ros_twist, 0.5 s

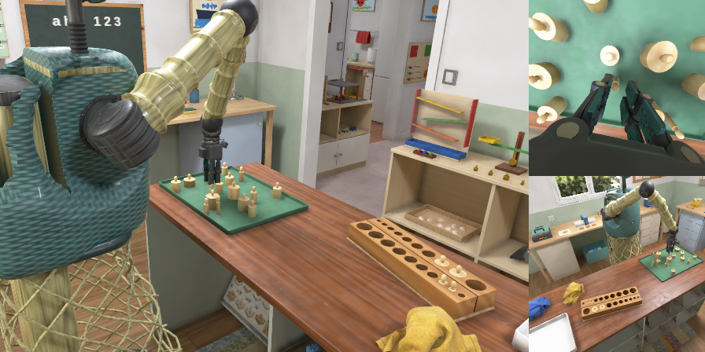R 551 222 87, 0 -1 -100, -4 -100 1, 24. Base. Camera -284 -1191 727, 57 74 -36, 80 -60 3

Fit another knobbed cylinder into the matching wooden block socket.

twist: {linear: {x: -0.001, y: 0.006, z: -0.047}, angular: {x: 0.00, y: 0.00, z: 0.00}}
gripper: {position: 0.024}
cmd_vel: {linear: {x: 0.000, y: 0.000}, angular: {z: 0.000}}
